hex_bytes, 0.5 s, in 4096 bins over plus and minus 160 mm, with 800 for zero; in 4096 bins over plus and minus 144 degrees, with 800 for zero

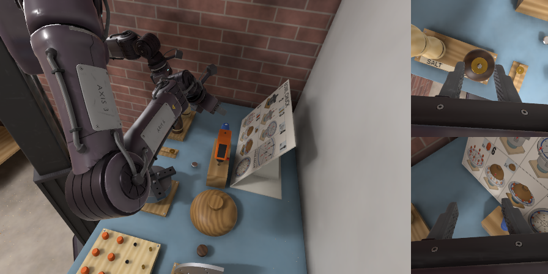R 73 442 642, 56 67 49, 65 0 -76, 60. L -91 476 757, 41 91 1, 2 0 -100, 40. Base. Camera 680, 5 67 74, 100 -8 0

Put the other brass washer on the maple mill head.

7FF7F47FC80080080073D64EA5E7327DD7FF84EA1F800800800
